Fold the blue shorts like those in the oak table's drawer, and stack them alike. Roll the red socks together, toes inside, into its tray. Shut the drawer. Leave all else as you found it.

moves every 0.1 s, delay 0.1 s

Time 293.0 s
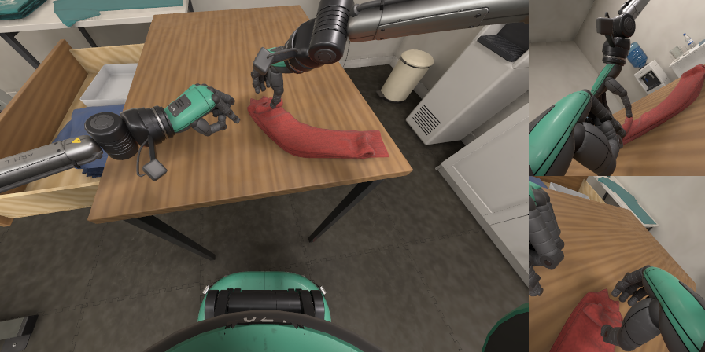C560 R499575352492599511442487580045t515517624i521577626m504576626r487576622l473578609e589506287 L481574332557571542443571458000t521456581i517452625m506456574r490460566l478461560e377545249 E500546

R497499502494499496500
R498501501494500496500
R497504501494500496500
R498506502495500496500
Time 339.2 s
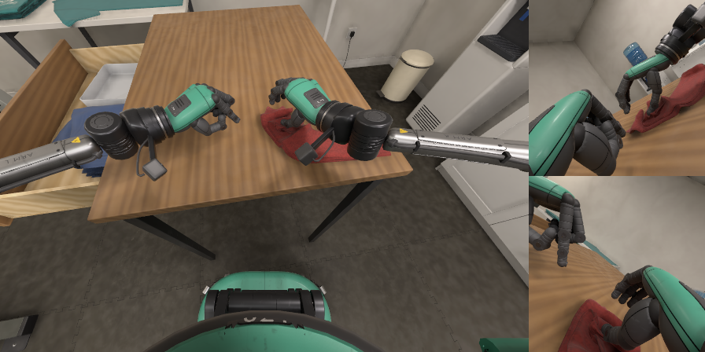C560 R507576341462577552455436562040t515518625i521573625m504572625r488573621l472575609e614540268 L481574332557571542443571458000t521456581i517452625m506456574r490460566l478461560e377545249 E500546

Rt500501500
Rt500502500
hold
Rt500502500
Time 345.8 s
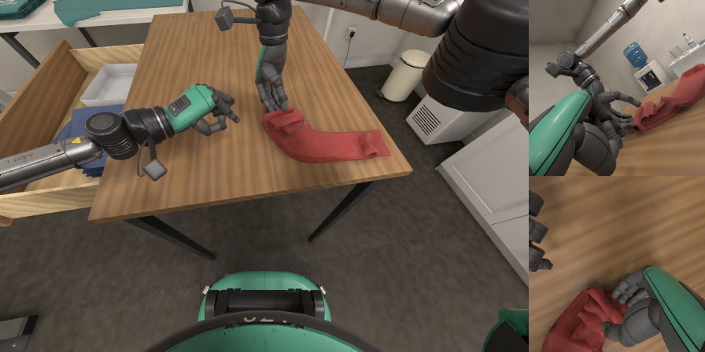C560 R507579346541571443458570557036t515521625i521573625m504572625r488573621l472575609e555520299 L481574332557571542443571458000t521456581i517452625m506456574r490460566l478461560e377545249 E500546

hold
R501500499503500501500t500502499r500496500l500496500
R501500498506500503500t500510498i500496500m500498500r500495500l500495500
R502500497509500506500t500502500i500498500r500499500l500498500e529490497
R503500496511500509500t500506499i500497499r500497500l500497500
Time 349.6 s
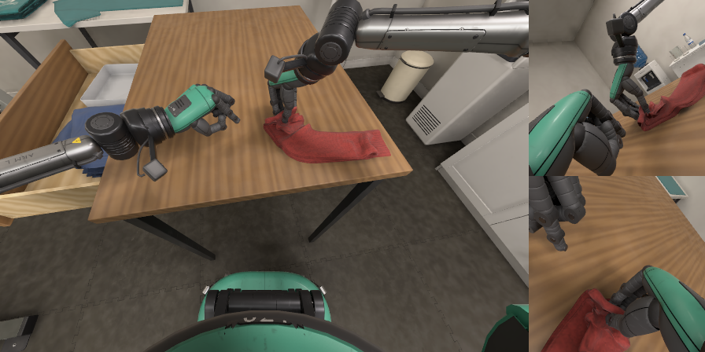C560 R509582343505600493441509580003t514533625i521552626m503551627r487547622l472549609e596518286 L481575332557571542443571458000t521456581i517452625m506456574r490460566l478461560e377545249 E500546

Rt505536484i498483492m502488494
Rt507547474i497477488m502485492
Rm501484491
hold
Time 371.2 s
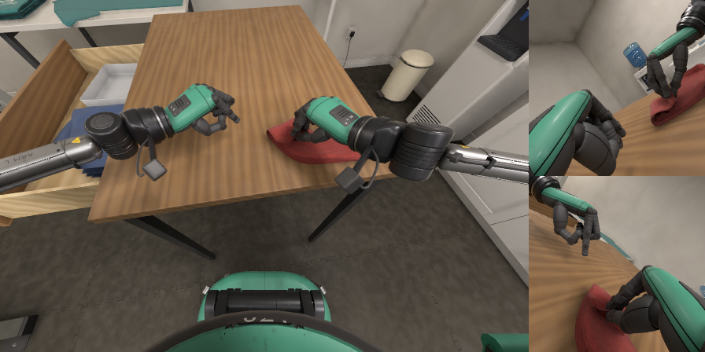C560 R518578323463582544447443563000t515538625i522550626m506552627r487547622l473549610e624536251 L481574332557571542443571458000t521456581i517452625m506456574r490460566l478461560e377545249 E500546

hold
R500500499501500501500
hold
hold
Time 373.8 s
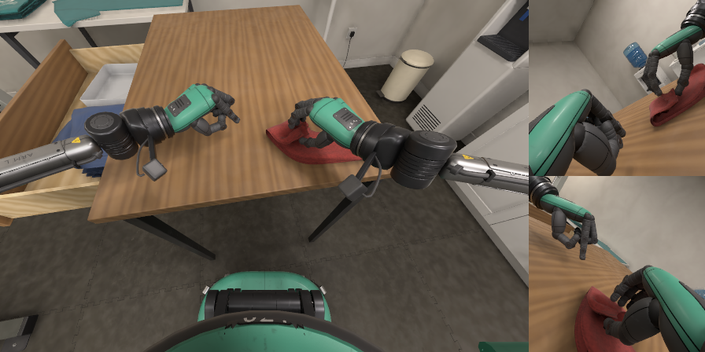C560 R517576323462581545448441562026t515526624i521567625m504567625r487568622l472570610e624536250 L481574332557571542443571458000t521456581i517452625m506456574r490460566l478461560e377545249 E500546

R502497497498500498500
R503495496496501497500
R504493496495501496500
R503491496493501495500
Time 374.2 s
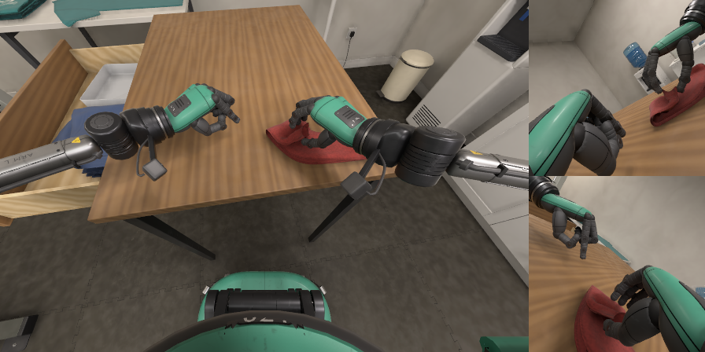C560 R519574322466584542447446565030t515524624i521569625m504569626r487569622l472571610e625534249 L481574332557571542443571458000t521456581i517452625m506456574r490460566l478461560e377545249 E500546

R502491497492501494500
R500492500492501494500
R499492503492501494500e495487514
R498491505492502494500
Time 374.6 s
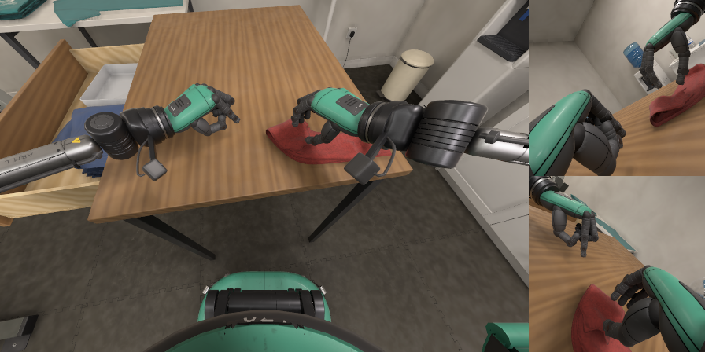C560 R519571321474591533443458571030t515524624i521569625m504569626r487569622l472571610e624530253 L481574332557571542443571458000t521456581i517452625m506456574r490460566l478461560e377545249 E500546

R497491506492502494500
R495492507491502494500
R494492508491501494500
R494494508492501494500
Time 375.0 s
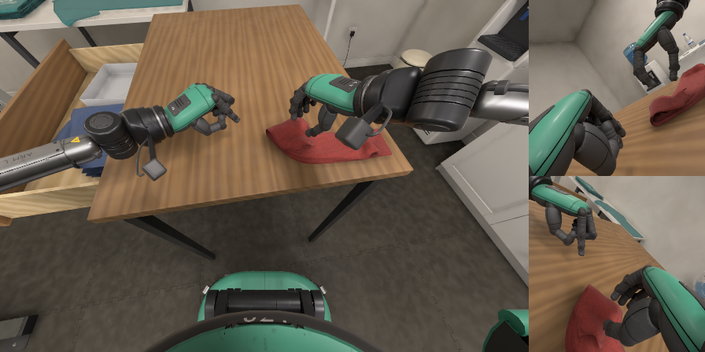C560 R518568324484597520442474577030t515524624i521569625m504569626r487569622l472571610e620525261 L481574332557571542443571458000t521456581i517452625m506456574r490460566l478461560e377545249 E500546

R495495509492501494500
R494497510492501494500
R494498511492501494500
R492500512492501494500
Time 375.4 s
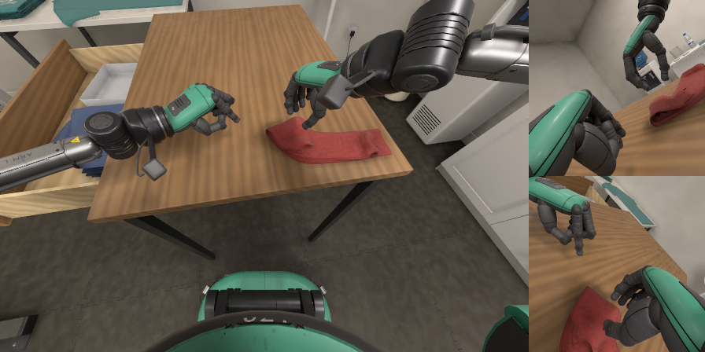C560 R516568327492599511441486580030t515524624i521569625m504569626r487569622l472571610e614521269 L481574332557571542443571458000t521456581i517452625m506456574r490460566l478461560e377545249 E500546

R491502513492500494500
R490503514492500494500
R490504515492500494500
R490504514493500495500
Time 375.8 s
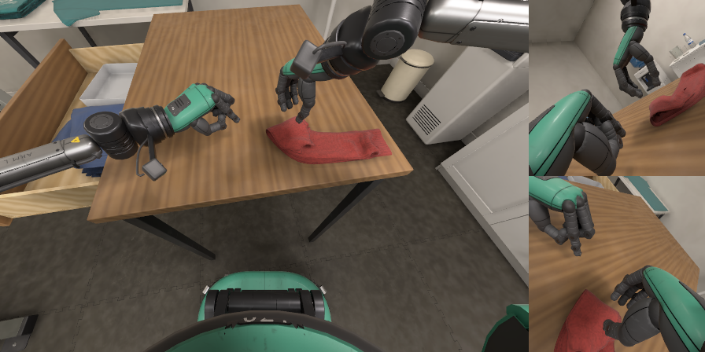C560 R512569333501600498441503581030t515524624i521569625m504569626r487569622l472571610e606518278 L481574332557571542443571458000t521456581i517452625m506456574r490460566l478461560e377545249 E500546

R491504513494500496500
R493504511496500497500
R495503508497500497500e487495509
R497502504
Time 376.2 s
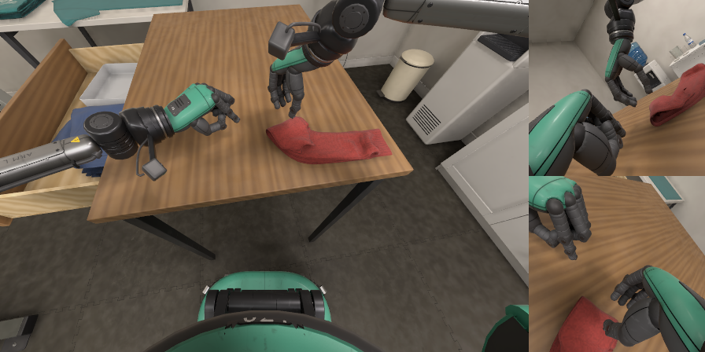C560 R509571337506599492441510580030t515524624i521569625m504569626r487569622l472571610e599517284 L481574332557571542443570458000t521456581i517452625m506456574r490460566l478461560e377545249 E500546

hold
hold
hold
hold
R501501498499500500500
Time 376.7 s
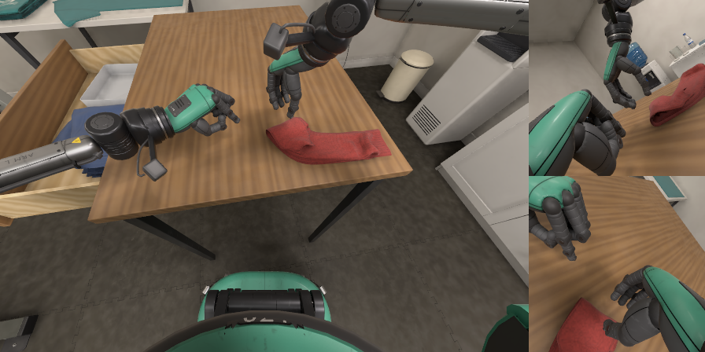C560 R509571337506599492441510580030t515524624i521569625m504569626r487569622l472571610e598517284 L481575332557571542443571458000t521456581i517452625m506456574r490460566l478461560e377545249 E500546

R502503496498500499500
R503506495497500498500
R503507495496500497500
R502509496
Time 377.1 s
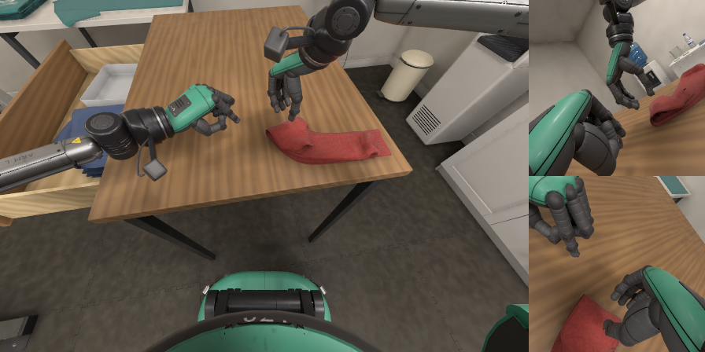C560 R510573336509599488442515580030t515524624i521569625m504569626r487569622l472571610e598517284 L481574332557571542443571458000t521456581i517452625m506456574r490460566l478461560e377545249 E500546

R501510498498500498500
R501511498
R501511499
R500511499
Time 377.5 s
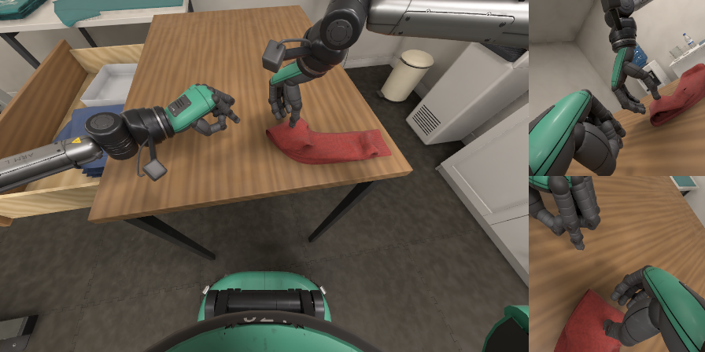C560 R511578335510599486442517580030t515524624i521569625m504569626r487569622l472571610e598519285 L481574332557571542443571458000t521456581i517452625m506456574r490460566l478461560e377545249 E500546

R500511500
R500511500
R500509500
R500505500
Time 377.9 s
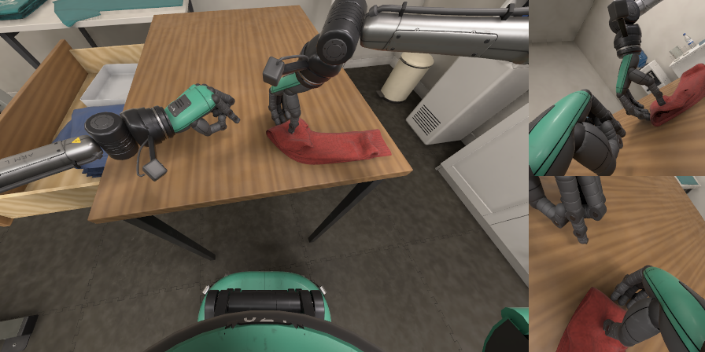C560 R511582335510599486442517580030t515524624i521569625m504569626r487569622l472571610e598521285 L481574332557571542443571458000t521456581i517452625m506456574r490460566l478461560e377545249 E500546

hold
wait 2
R501501499t500505500i500495500m500494500r500494500l500495500
R502501498
R502501497499500500500t500505500i500495500m500494500r500494500l500494500
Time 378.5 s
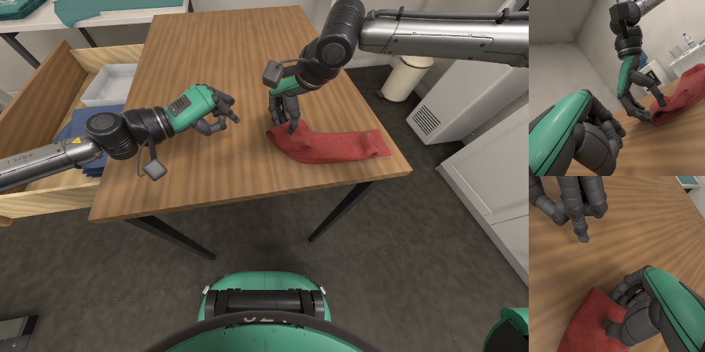C560 R511582335510599486442517580026t515526624i521567625m504566626r487566622l472569610e598521285 L481575332557571542443571458000t521456581i517452625m506456574r490460566l478461560e377545249 E500546

R502501497498500499500t500505500i500495500m500494500r500494500l500494500
R502501497497500498500t500504500i500495500m500494500r500494500l500494500
R502501498496500497500t500504500i500494500m500494500r500494500l500494500
R502501498495500496500t500505500i500494500m500494500r500494500l500493500
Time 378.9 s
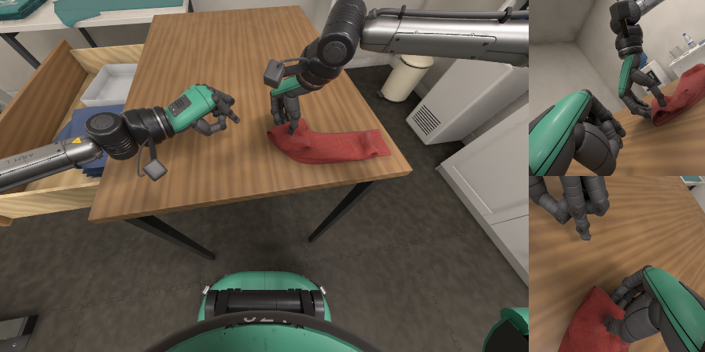C560 R512582333513598483443521579014t515531624i521561626m504559626r487558622l472561610e597520286 L481575332557571542443571458000t521456581i517452625m506456574r490460566l478461560e377545249 E500546

R501501498493500496500t500505500i500494500m500494500r500494500l500494500
R501501498492500495500t500506500i500493499m500493499r500494500l500493499
R501502498490500493500t500502500i500492499m500492499r500494499l500493499e486494508
R501501498490500493500i500492499m500492499r500494499
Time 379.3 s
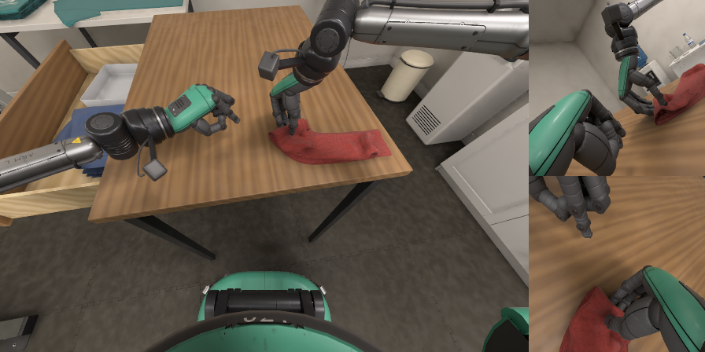C560 R512582333518595474444531577009t515531625i521557626m504554627r487552622l472553609e593519288 L481574332557571542443571458000t521456581i517452625m506456574r490460566l478461560e377545249 E500546

R501501499491499493500i500492499
R500501499494499496500t501509498i500496498m501496498
Rt502526492i499489495m501493496
Rt504541483i498481492m501489494
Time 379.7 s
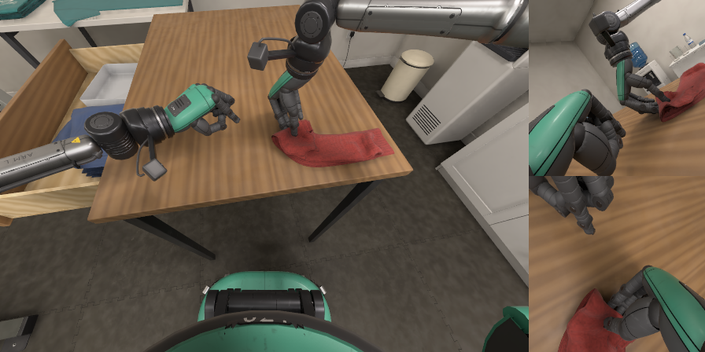C560 R513582332526590464447544572007t515529626i521552626m504550627r487547621l472549609e589518290 L481574332557571542443571458000t521456581i517452625m506456574r490460566l478461560e377545249 E500546

Rt507550474i497476488m502486492
Ri497475487
Rt507549474i498475487m504485492
Ri497475487
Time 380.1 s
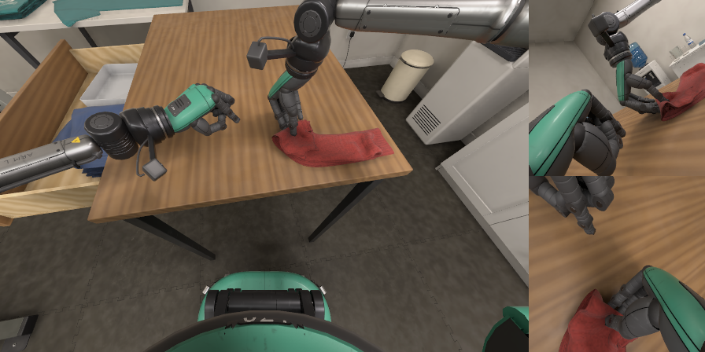C560 R513582332526590465447544572004t514531626i521551626m501550626r487548622l472549609e589518290 L481574332557571542443571458000t521456581i517452625m506456574r490460566l478461560e377545249 E500546

hold
hold
Rm502484491
R501498499502500501500
R503494497506501504500
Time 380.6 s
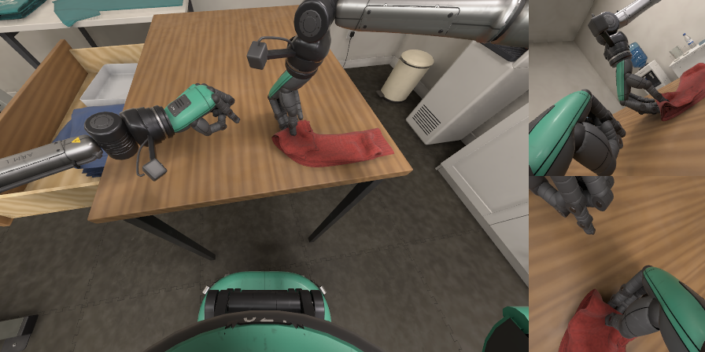C560 R513582332526590465446543573004t514532626i521552626m504551627r487548622l472549609e589518290 L481574332557571542443571458000t521456581i517452625m506456574r490460566l478461560e377545249 E500546

R504491496509500506500
R505489495511500508500
R505489495513499509500
R505490494513498510500
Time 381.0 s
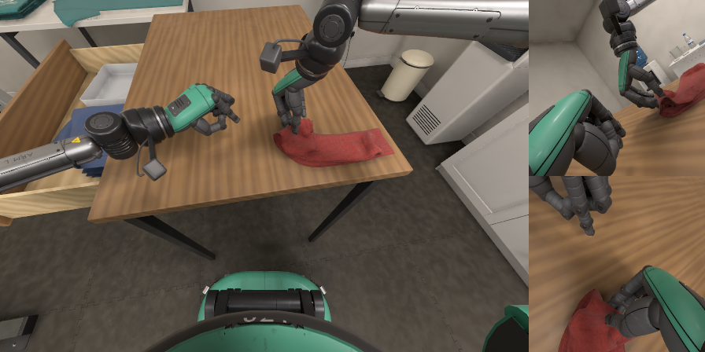C560 R514578331516597479443526578004t515533625i521552626m504551628r487548622l472549609e598518284 L481574332557571542443571458000t521456581i517452625m506456574r490460566l478461560e377545249 E500546

R504492494512498509500
R504495496510498508500m502483490
R502497497507499506500
hold
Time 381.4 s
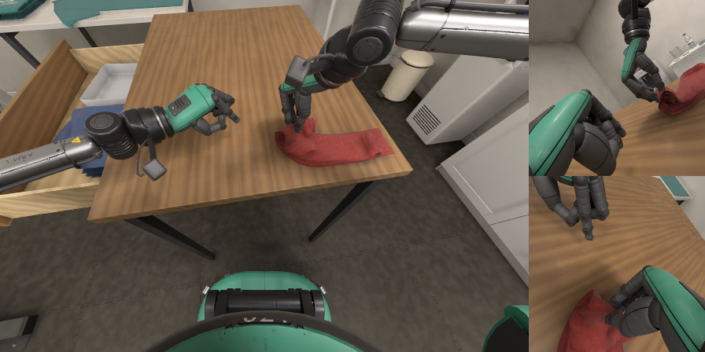C560 R515576329505600494438508578003t515534625i522553626m503552628r487548622l472549609e606520278 L481574332557571542443571458000t521456581i517452625m506456574r490460566l478461560e377545249 E500546

R500499500501500501500
R500500500
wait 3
R501499499503499501500
R502498498506499504500
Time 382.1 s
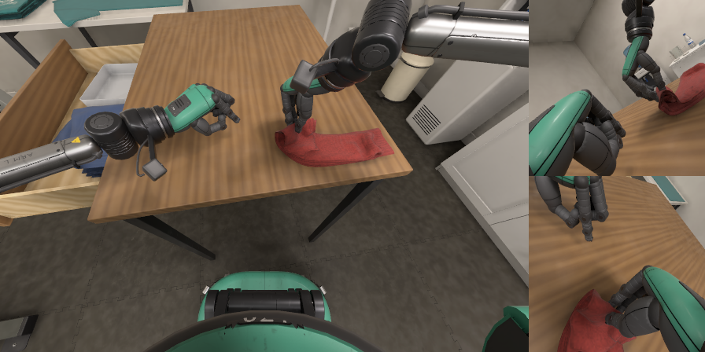C560 R515576329503600496438506578003t515534625i522553626m503552628r487548622l472549609e608520277 L481574332557571542443571458000t521456581i517452625m506456574r490460566l478461560e377545249 E500546

R504496496509498507500
R505496495511497509500
R506496494512497510500
R506497494513497511500
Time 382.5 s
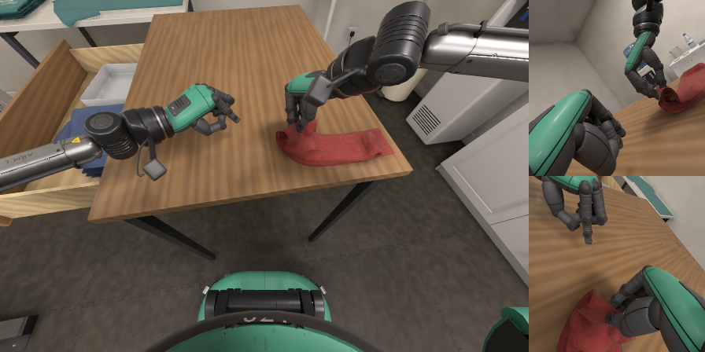C560 R516575328494600507436490576003t515534625i522553626m503552628r487548622l472549609e615524269 L481574332557571542443571458000t521456581i517452625m506456574r490460566l478461560e377545249 E500546

R506499494513496512500
R506501494513495512500
R507502494513495512500
R507502494513495512500
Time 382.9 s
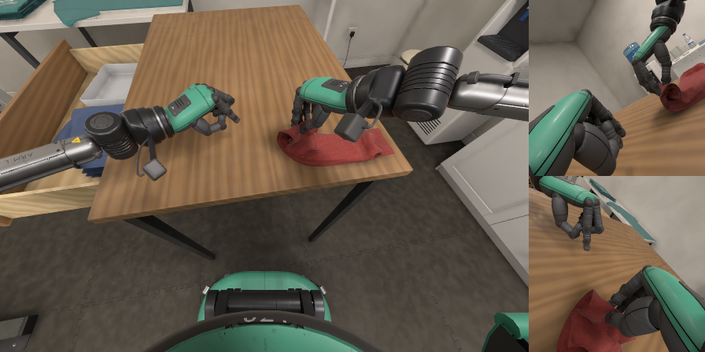C560 R518574326474593526435463567003t515535625i522553627m503552628r487548622l472549609e622529257 L481574332557571542443571458000t521456581i517452625m506456574r490460566l478461560e377545249 E500546

R507502494513495512500
R506503494513496512500
R506504495511496511500
R505504496509496510500
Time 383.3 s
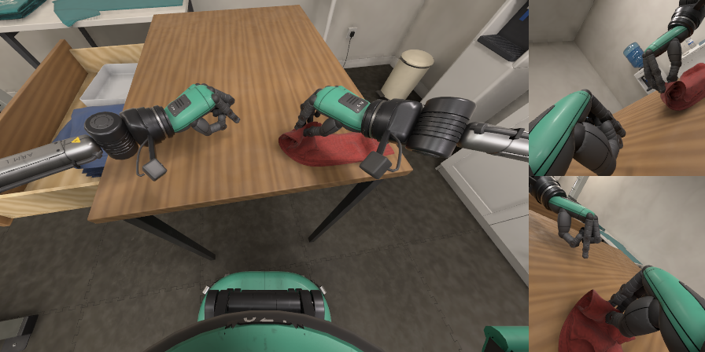C560 R520574324459583538439444556003t515535625i522553627m503552628r487548622l472549609e626534247 L481574332557571542443571458000t521456581i517452625m506456574r490460566l478461560e377545249 E500546

R504503497507496508500
R502504497506496507500
R501503498505497505500
R500504498504497504500
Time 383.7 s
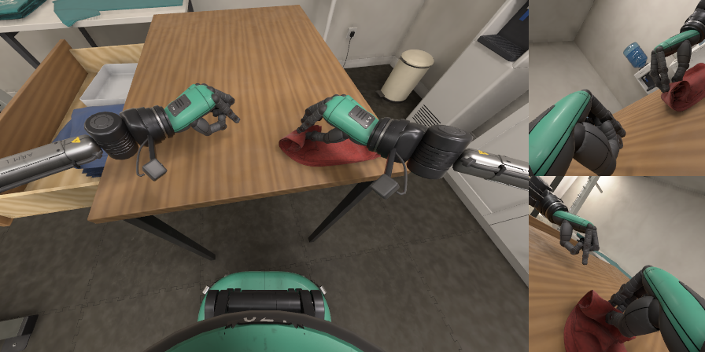C560 R521576323447574542443432547003t515535625i522554627m503552628r487548622l472549609e626540241 L481574332557571542443571458000t521456581i517452625m506456574r490460566l478461560e377545249 E500546

R498503498504497504500
R500504498504498505500
R501504498504498505500
R503505498504498505500
